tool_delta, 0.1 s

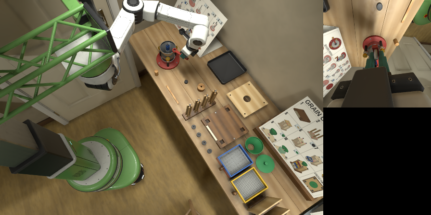R 86 994 711, -26 94 22, -64 0 -77, 13. Base. Camera 1203, -4 93 37, 100 4 0

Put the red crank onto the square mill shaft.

R444497522510500529487 B500500500
